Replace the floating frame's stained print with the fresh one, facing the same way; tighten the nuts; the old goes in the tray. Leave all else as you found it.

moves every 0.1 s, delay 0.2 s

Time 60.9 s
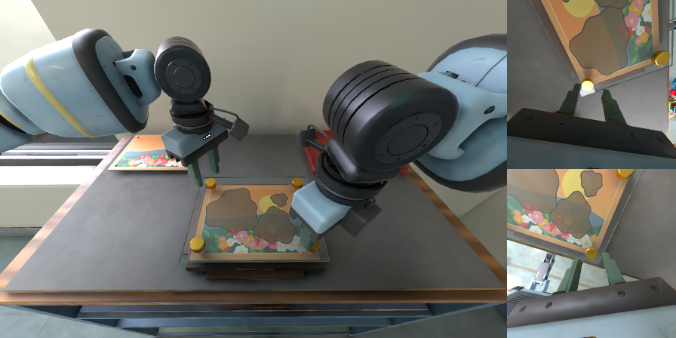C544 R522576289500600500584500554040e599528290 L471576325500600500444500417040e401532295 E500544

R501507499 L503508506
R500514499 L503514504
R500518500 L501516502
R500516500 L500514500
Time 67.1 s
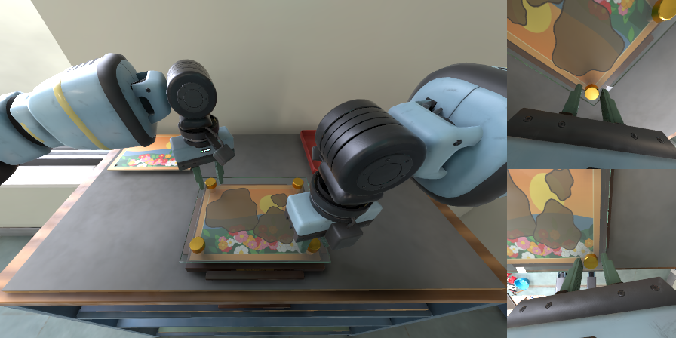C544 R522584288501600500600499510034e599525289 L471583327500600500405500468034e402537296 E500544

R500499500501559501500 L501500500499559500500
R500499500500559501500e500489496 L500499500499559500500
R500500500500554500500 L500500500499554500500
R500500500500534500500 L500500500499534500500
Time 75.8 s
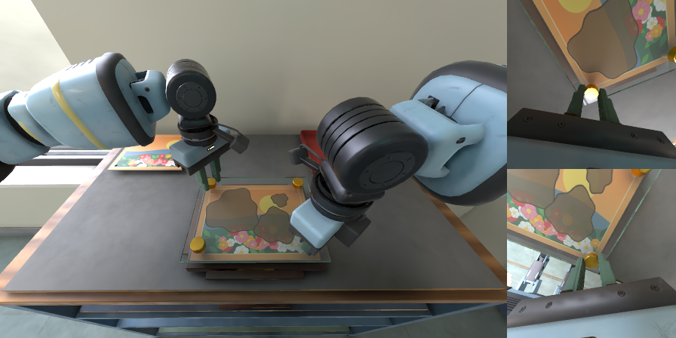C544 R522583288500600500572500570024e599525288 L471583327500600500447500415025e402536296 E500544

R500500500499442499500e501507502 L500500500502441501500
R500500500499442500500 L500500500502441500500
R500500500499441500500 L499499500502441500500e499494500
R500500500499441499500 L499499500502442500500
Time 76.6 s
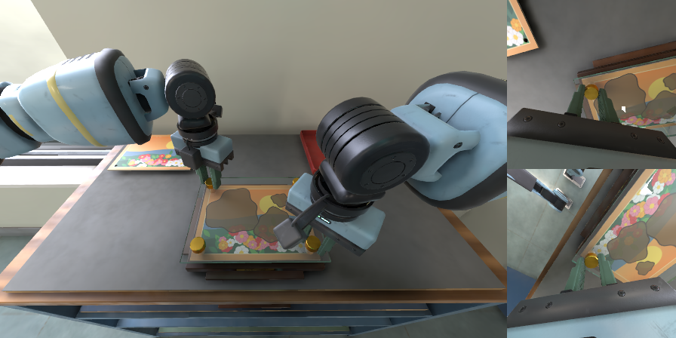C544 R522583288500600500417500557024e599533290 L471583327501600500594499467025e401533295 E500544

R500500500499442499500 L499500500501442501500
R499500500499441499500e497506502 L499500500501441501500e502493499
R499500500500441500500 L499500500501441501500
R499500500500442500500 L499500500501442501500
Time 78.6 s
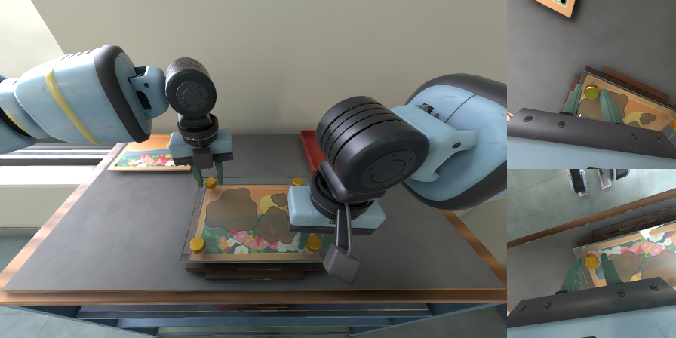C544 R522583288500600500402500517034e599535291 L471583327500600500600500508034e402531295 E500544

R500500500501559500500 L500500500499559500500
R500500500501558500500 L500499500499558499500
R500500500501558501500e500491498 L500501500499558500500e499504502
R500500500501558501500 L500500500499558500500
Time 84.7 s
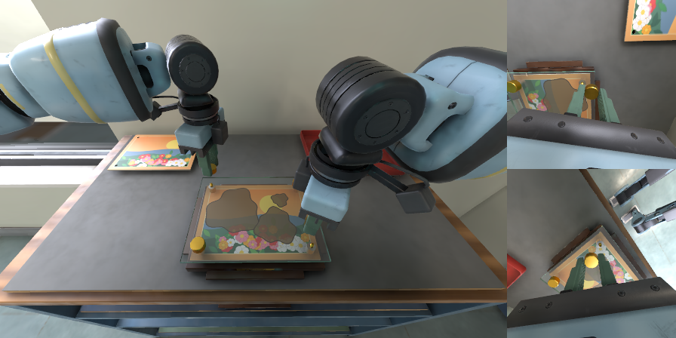C544 R522576297500600499447499415024e597535292 L472576333500600500533500595025e406525295 E500544

R498499535501543500500 L502499528500547500500
R498500533501542500500 L503500527499546500500e519504505
R498500533501541500500e490495504 L503501526499546500500e521502505
R499500533501541500500e489494504 L502502526499546500500e522505505
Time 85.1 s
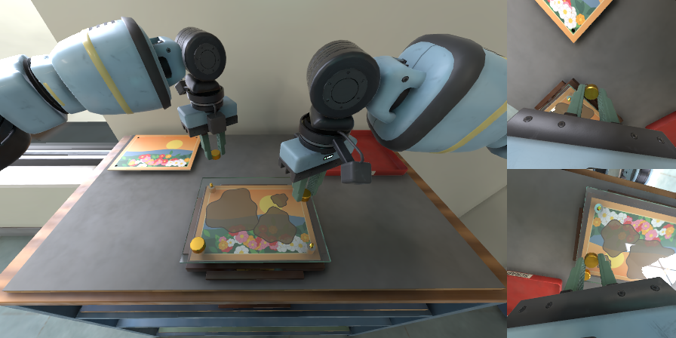C544 R521576312500600499406499466024e594534293 L473575345500600500587500550025e413528298 E500544

R498501533501541500500e487497505 L502504525500546499500e520508505
R498504532501542500500e486499505 L502509524500546499500e521508505
R498508531501542500500e486500505 L502511523500546500500e524507503
R499514530501542500500e486504505 L502517520499547500500e525510504
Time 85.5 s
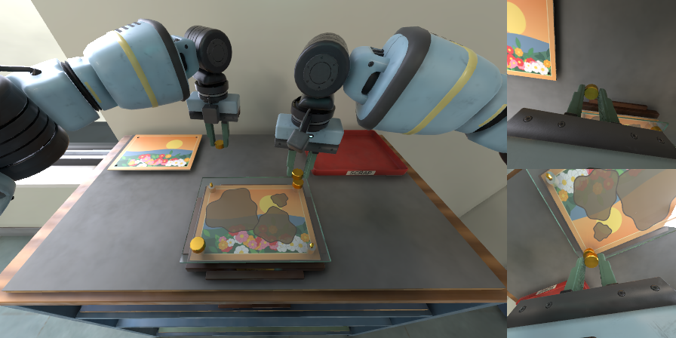C544 R520576327500600500404500529024e589533295 L474576357500600500599500483025e422531300 E500544

R499520526501543500500 L502520517499548500500
R499526520501544500500 L501524513500548500500
R500531515501544500500e494512503 L501525509500548500500
R500529508501539500500 L500523505500543500500
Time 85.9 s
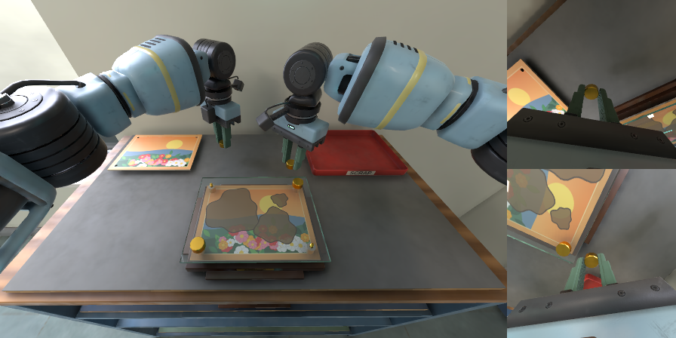C544 R519582340500600500441500581024e583534297 L474584366500600499564499423025e433535302 E500544

R500524503501530500500 L501520502500534500500
R500517500501516500500 L500515500500519500500
R500510500500505500500 L501509500
R500504500 L500504500
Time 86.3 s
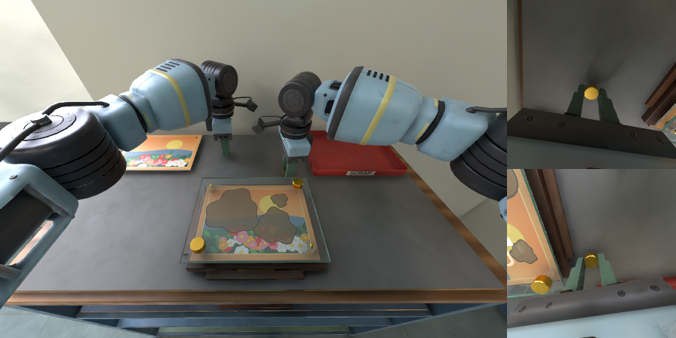C544 R519595344500600500495500600024e581540298 L475594368500600500506500400025e436542302 E500544

R500501500500500500500
hold
hold
L500501500
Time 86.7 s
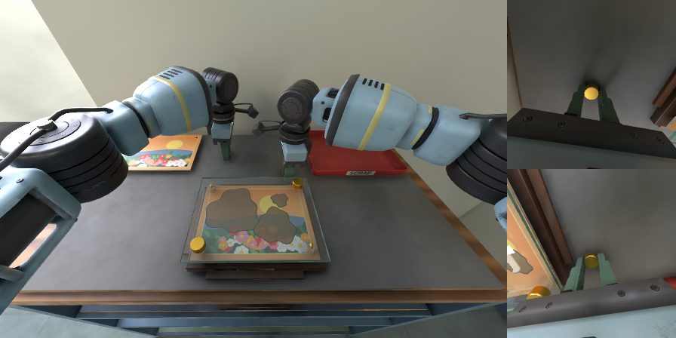C544 R519597344500600500500500600024e581542299 L475597368500600500500500400025e435543302 E500544

L500502500
hold
hold
R500501500500500500515 L500502500499500500515
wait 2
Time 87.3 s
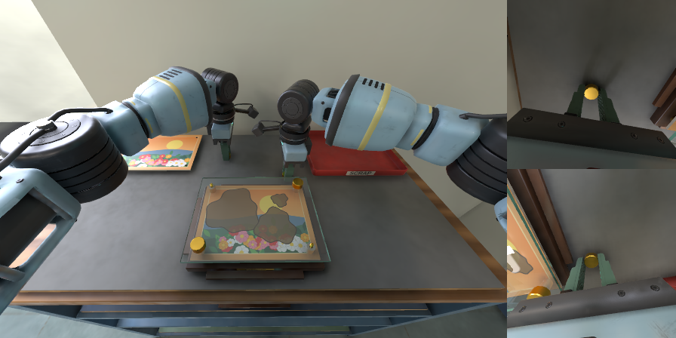C544 R519597344500600500500500600024e581542299 L475597369500600501500501400025e435543302 E500544

hold
hold
hold
R500497500 L500497500
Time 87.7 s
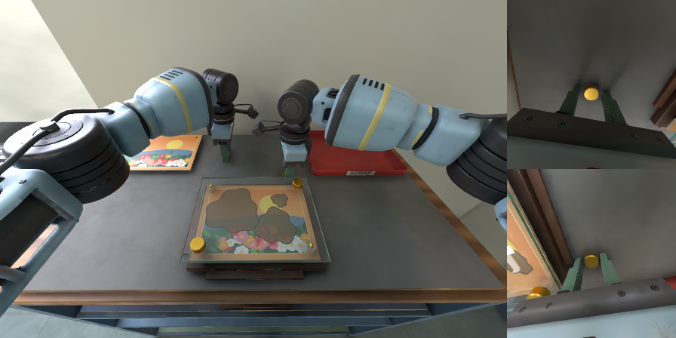C544 R519597344500600500500500600038e581542299 L475598368500600500500500400040e436543302 E500544

R500491500 L500491500
R500486500500504500500 L500479498500503500500
R500483499500510500500 L500464494500506500500e492480498
R500482498500514500500e500489499 L499461485500508500500e481476498
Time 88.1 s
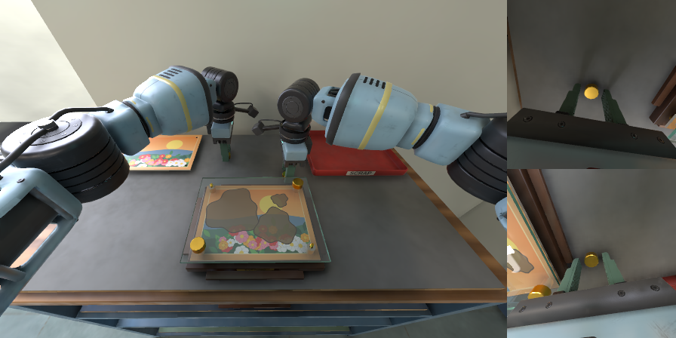C544 R519596344500600500500500600039e581541299 L475596368500600500500500400040e436543302 E500544

R500481498500516500500e500487499 L498468473500509500500e469481497
R500480497500517500500 L497477464499509500500e461487496
R500481495500518500500e501494499 L497489455499510500500e459493493
R501481493500518500500e503489498 L498497449499510500500e460497491
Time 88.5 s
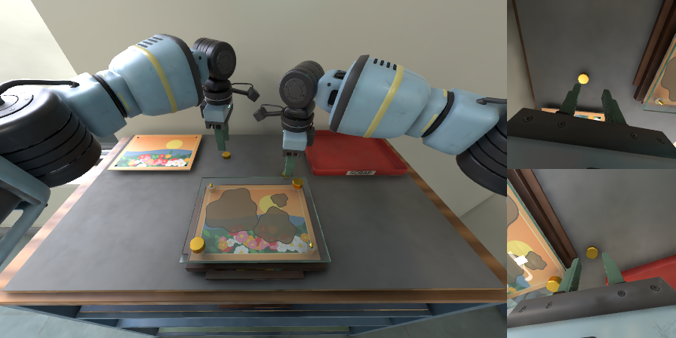C544 R519588344500600500520500598039e581536298 L475580362500600501489501401040e427534301 E500544

R502483489500519500500 L498500446499510500500e464499491
R503484485500520500500 L497500446499510500500e469500491
R503490481500520500500 L497501445499511500500e473501491
R503495480500520500500 L498502444499511500500e477499491
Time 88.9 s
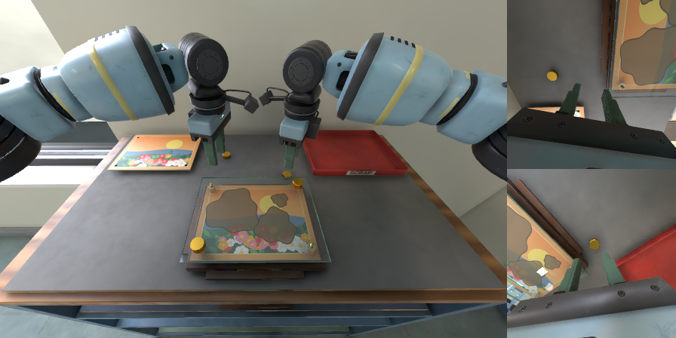C544 R520579340500600500546500589039e583531297 L474577340500600501474500404040e410531298 E500544

R503499480500519500500 L498501445499510500500
R504500481500517500500 L498500445498510500500
R503502483500515500500 L498501445498511500500
R502502487500512500500 L498501448499510500500e490498495
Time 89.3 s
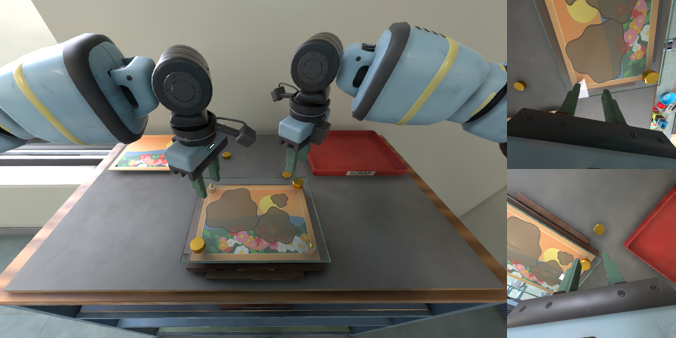C544 R521577332500600500571500571039e588529295 L472577316500600501458501409040e400531294 E500544

R501502491500509500500 L498502458499508500500e493496496
R501502494500506500500 L499503470499506500500
R501502497500503500500 L500502484
hold
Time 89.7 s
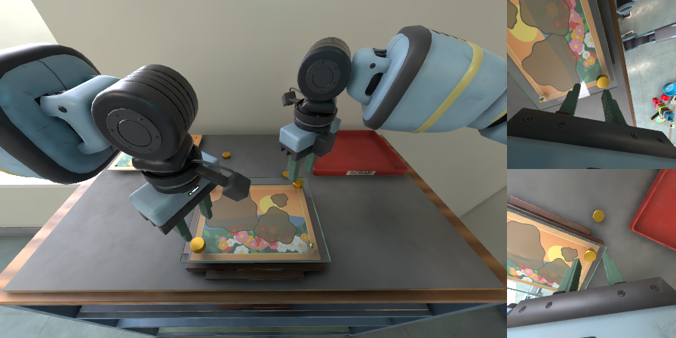C544 R522577326500600500583500556039e592529293 L471577294500600501445500416040e395530292 E500544

hold
hold
hold
R499503500 L502504499
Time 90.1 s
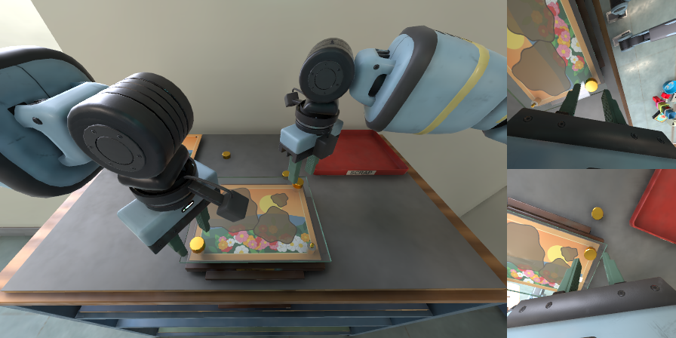C544 R522577325500600500584500554039e592529293 L471577290500600500443500418040e395529291 E500544

R499508501 L503508499
R499514501 L502513499500501499500
R500517500 L500516499
R500512500 L499511500500500500500
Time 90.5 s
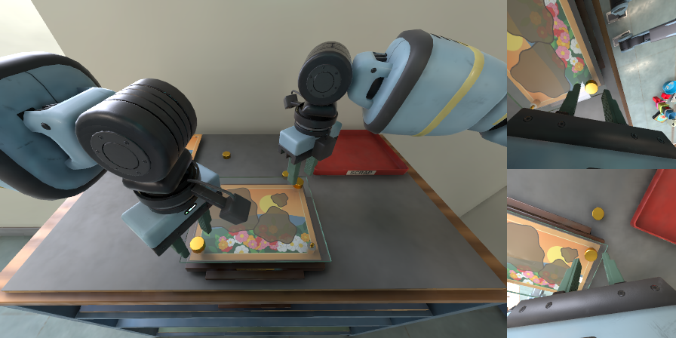C544 R522579325500600500584500554039e592530293 L472579290500600500443500418040e396530292 E500544

R500504500 L500504500
hold
hold
R500500500500500500475 L500500500500500500475
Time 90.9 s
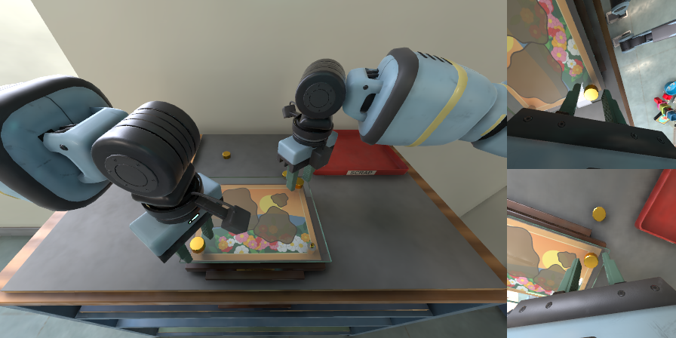C544 R522584325500600500584500554039e592532294 L472584290500600500443500418040e395533292 E500544

hold
hold
hold
R500500500500499500500 L500499500500498500500
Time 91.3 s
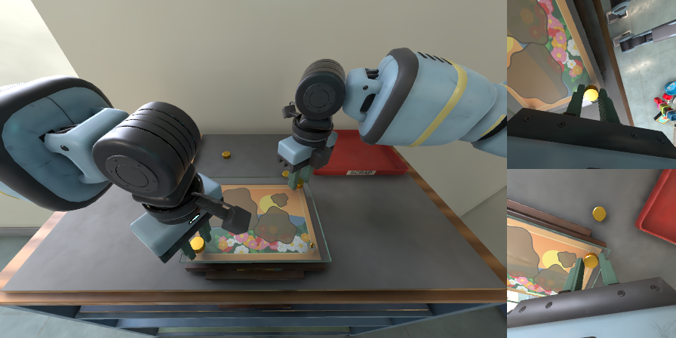C544 R522584325500600500584500554025e592532294 L472584290500600500443500418025e395533292 E500544

R500500500500492500500 L500499500500491500500
R500500500499483500500e500500500 L500499500500483500500
R500500500499472500500 L500500500500473500500
R500500500499464500500 L500500500501465500500
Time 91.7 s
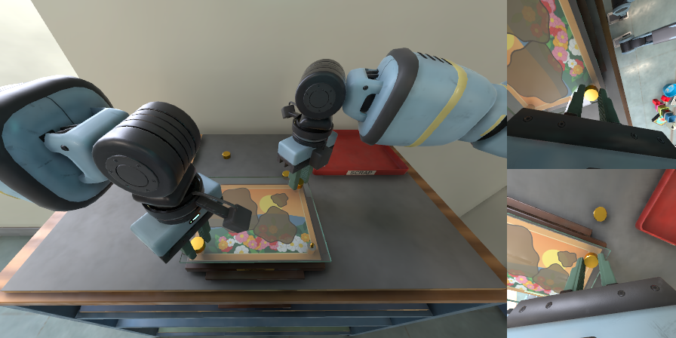C544 R522584325500600500582500558025e592533294 L472584290500600500448500415025e395533292 E500544

R500500500499457500500e500502500 L500500500501458500500e498492498
R500500500499451500500 L500500500501453500500
R500500500499448500500 L500499500501452500500
R500500499499448500500e501503500 L499499500502452500500
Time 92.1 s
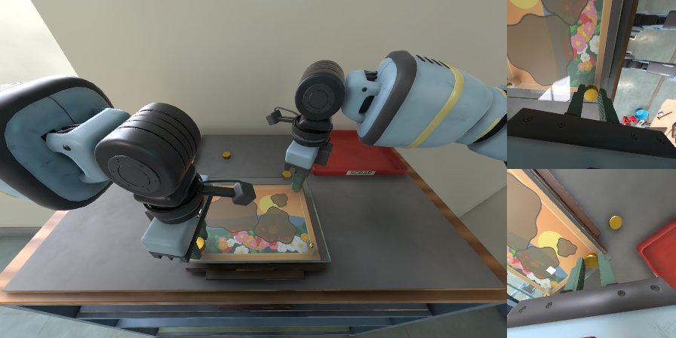C544 R522584325500600500542500591025e592534294 L472584290500600499496499400025e395531292 E500544

R500500499498448500500 L499499499502451500500
R500500499498448499500 L499499499501451500500e500489497
R500500499499448499500 L500500499501451501500
R500500499499448499500e498501501 L500500499501451501500
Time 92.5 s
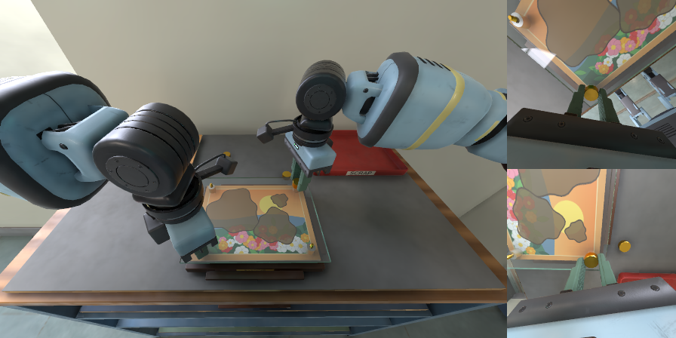C544 R522584325500600500465499594025e592535294 L472584290501600500564499423025e395529291 E500544

R500500498498448499500 L500499499501452501500
R500500498498448499500 L500499499501452500500
R500500498499448499500e499502501 L500499499501451500500e502489497
R500500498499447499500 L500499499501451501500
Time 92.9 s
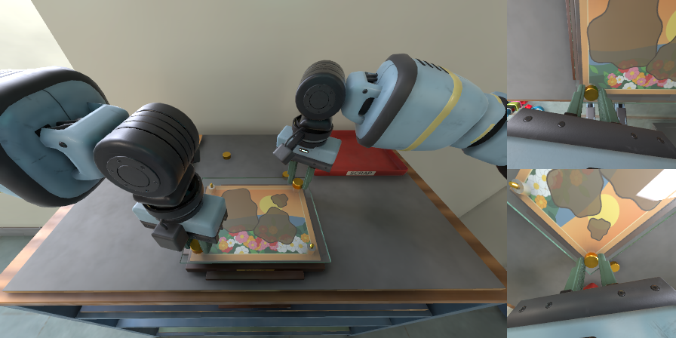C544 R522584325500600501409500541025e592537294 L472584290501600500599499487025e395525290 E500544

R501500498498448499500 L500499499501451501500
R501500498498448499500e500501500 L500499499501452500500
R501500498499448499500 L500499499501452500500
R501500499499451500500 L501499499501454501500e504489498
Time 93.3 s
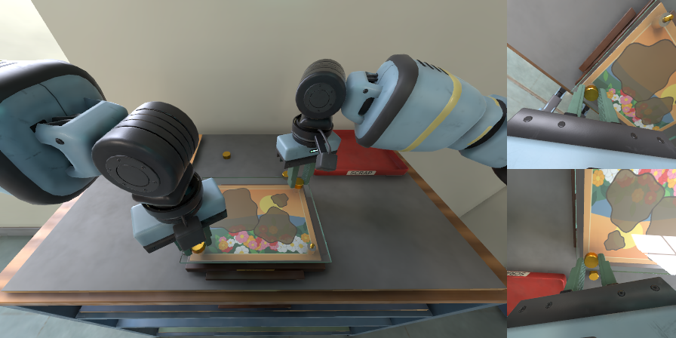C544 R522584325500600500407500463025e592538294 L472584290500600500582500558025e395521289 E500544

R501500499499470499500 L501499499501471500500
R501500499500490500500 L501499500501490500500
R501500499500498500500
hold
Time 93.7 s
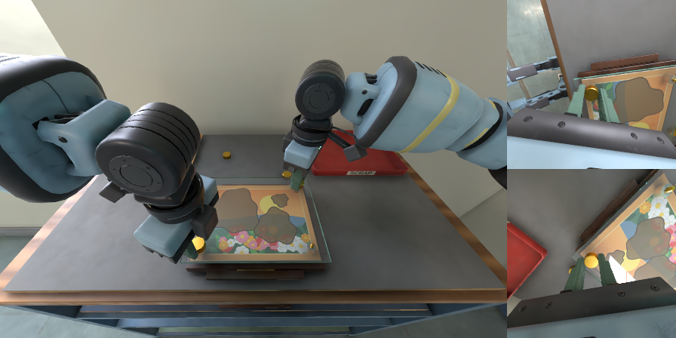C544 R522584325500600500448500414025e592539295 L472584290500600500534500594025e396517288 E500544

hold
R501500499500525500510 L501499500500525500510
R501500499500550500509e499495500 L501499500499550500509
R501500499500559500500 L500500499499559500500
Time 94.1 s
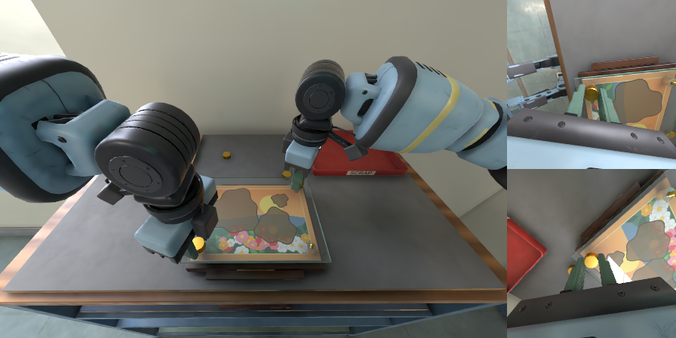C544 R522584325500600501450500413025e592539295 L472584290499600500532500595025e396517288 E500544

R500499500501559500500 L500501500499559499500e499510502
R500500500501559500500 L500501500499559500500
R500500500501559500500e499495500 L500500500499558500500
R500500500501559500500 L500500500499558500500
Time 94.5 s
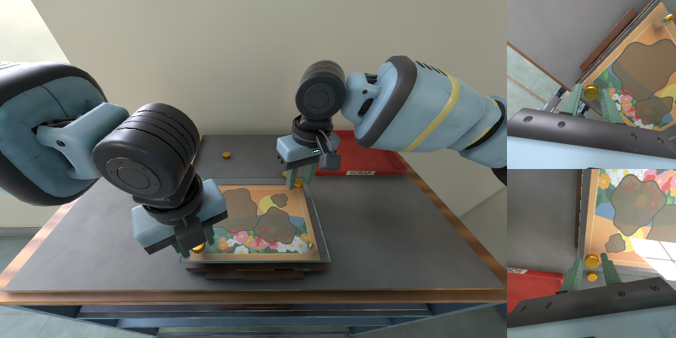C544 R522584325500600500403500477034e592538294 L472584290500600500591500541034e396522290 E500544

R500499500501558500500 L500500500499558500500e501508502
R500500500500558500500 L500500500499559500500
R500500501500559500500e501495499 L500500500499559500500
R500500501501559500500 L500500500499558501500
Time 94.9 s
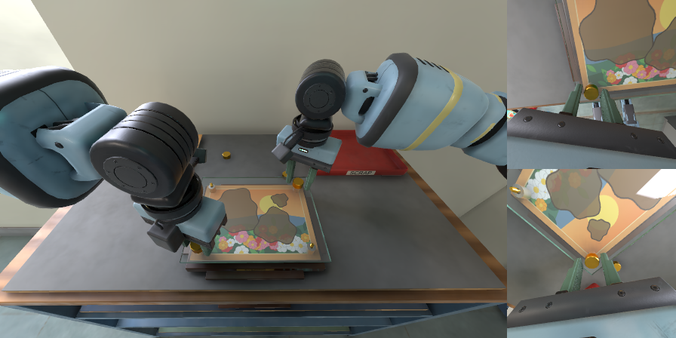C544 R522584325500600500421500561034e592536294 L472584290501600501589500455034e395526291 E500544

R500499500501558500500 L500500500499558501500e501506502
R500500499501558500500e500495499 L501500500499559500500
R500500500501559500500 L501500500499559500500
R500499501501559501500e501493498 L500500500499558500500
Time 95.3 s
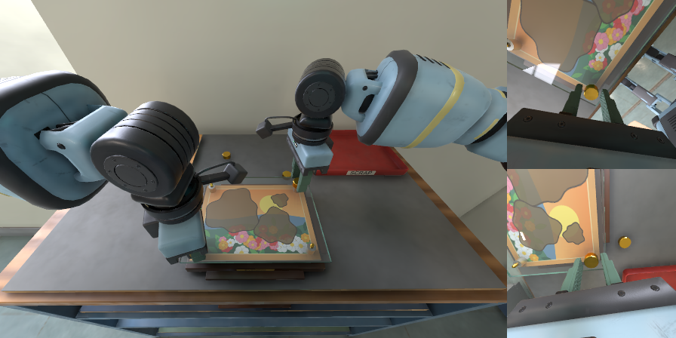C544 R522583325500600500498500600034e592534294 L472583290500600500521500402034e395530291 E500544

R500502500501559501500 L500501500499558500500
R500500500501559500500 L500500500499559500500
R500500500501558500500e499495499 L500500500499559501500e503507502
R500499500501558500500 L500500500499559501500
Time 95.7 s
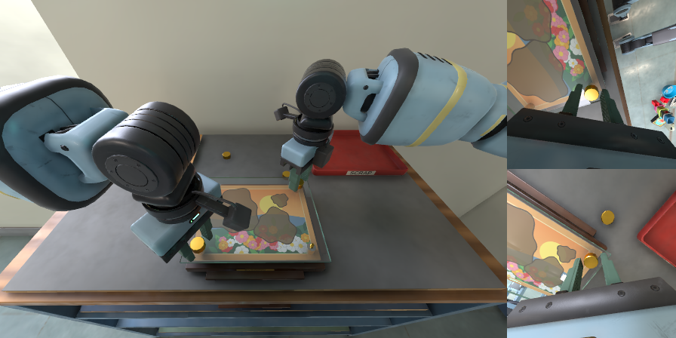C544 R522584325500600500577500564034e592532294 L472584290501600500437500422034e395534292 E500544

R500499500501559501500e500493499 L500499500499559500500e500504501
R500500500500559501500 L500500500499559500500
R500500500500559501500 L500500500499558500500
R500500500501559500500e501493498 L500500500499558500500
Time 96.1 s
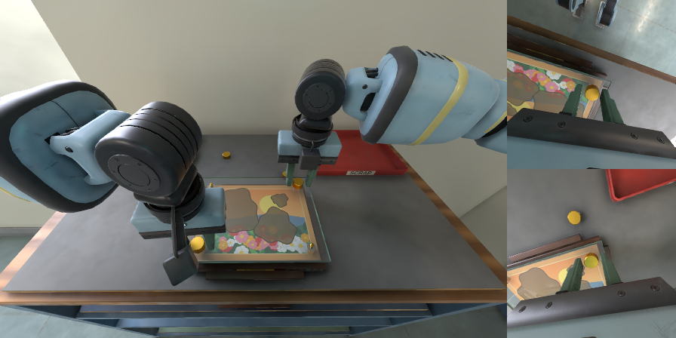C544 R522584325500600500598500480034e592530293 L472584290500600500400500501034e396537293 E500544

R500500500501558500500 L500500500499559500500
R500500500501558500500e499492499 L500500500499559500500e501505501
R500500500501555500500 L500500500499555500500
R500499500501534500500 L500500500499534500500
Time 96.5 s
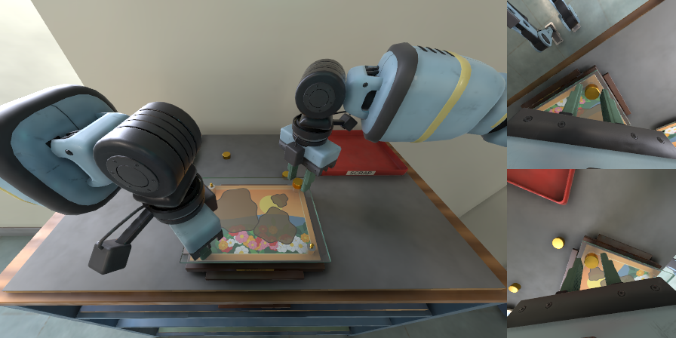C544 R522584325500600500546500411034e592528293 L472584290500600500437500578034e396541294 E500544

R500500500500512500500
hold
L500500500500500500500
hold
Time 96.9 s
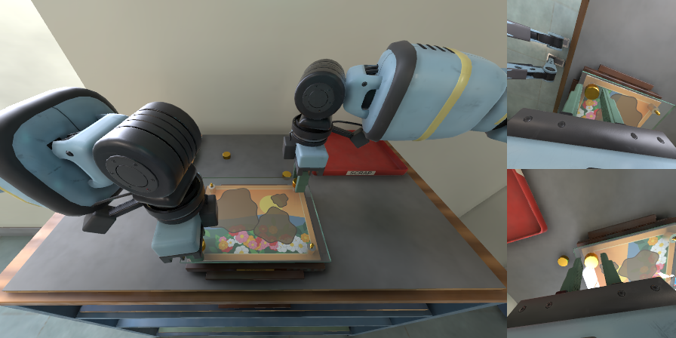C544 R522584325500600500495500400034e592526293 L472584290500600500485500599034e397542294 E500544

R500500500500495500481 L500500500500496500481
R500500500500475500500 L500500500501475500500
R501500500499454500500e502504500 L500500500501453500500e499493499
R501500500499444500500 L500500500501444500500
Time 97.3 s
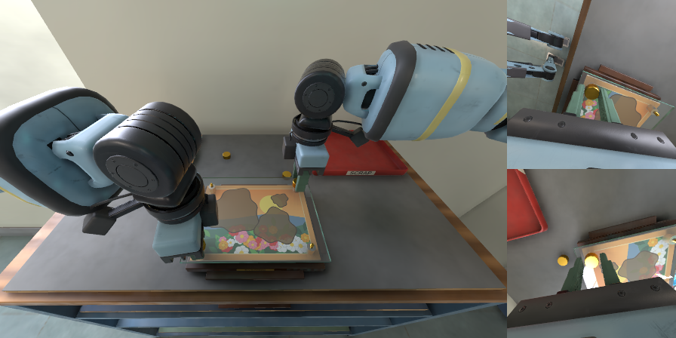C544 R522584325500600500503500400025e592526293 L472584290500600500478500597025e397542294 E500544

R501500500499441500500 L500500499501442500500
R500500500499441500500e501505501 L500500499501442500500e500492499
R500500500499442499500 L500500499501442501500
R501501500499442499500 L500500499501441501500
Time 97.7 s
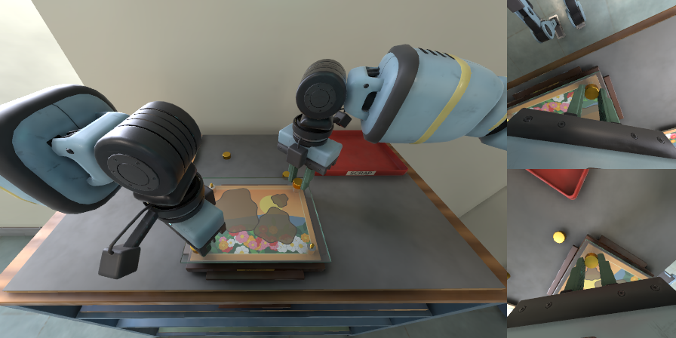C544 R522584325499600500577501436024e592529293 L472584290500600499412500548025e396540293 E500544

R501501500499441499500e499504501 L501500499501441501500e499489499
R501501500499441499500 L501500499501442500500
R501501499499441499500 L501500499501442500500
R501501499499441499500e498504501 L501500499501442500500
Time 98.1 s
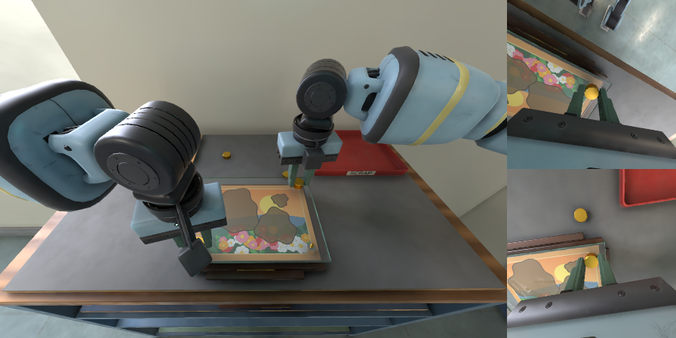C544 R522584325499600500598501519024e593531293 L472584290500600500407500462025e396536293 E500544

R501501499499441499500 L501500499501441500500
R501501499499442499500 L501500499501441500500e501490498
R501501499499442499500 L502500499502442500500
R501501499499441500500e501503500 L502500500502442500500
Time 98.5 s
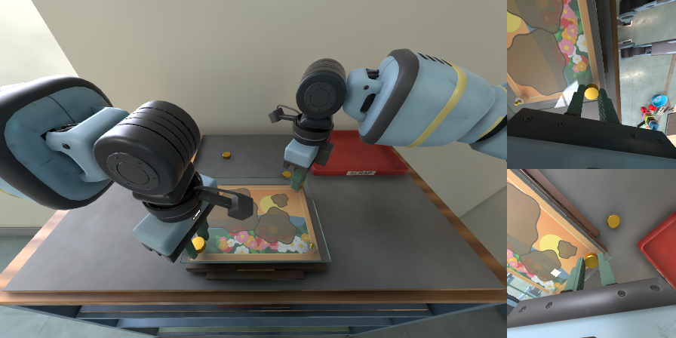C544 R522584325500600500547500588024e593533294 L472584290500600499471499404025e395533292 E500544

R501501499499441500500 L501500500502442499500
R501501499499441499500 L501500500502441499500e500490497
R501501499499441499500 L501500500502441500500
R501501499498441499500e500503501 L501500501502442501500e502490499
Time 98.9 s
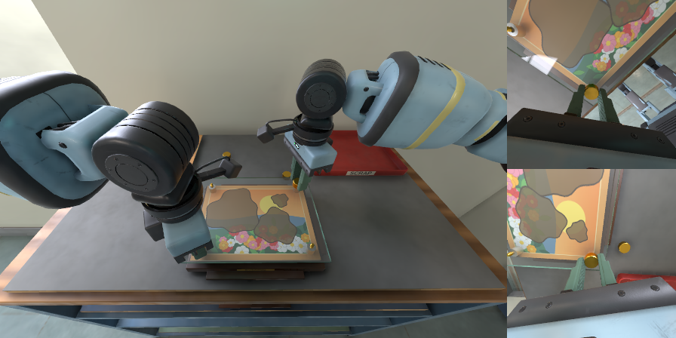C544 R522584325500600501461499592024e593535294 L472584290501600500556499417025e395530291 E500544

R501501499498442499500 L501500501501442501500
R500501500498442499500 L500500501502441500500e502488497
R500501500499441499500 L500500501502441501500
R500501500499441500500e500501500 L500500501501442501500
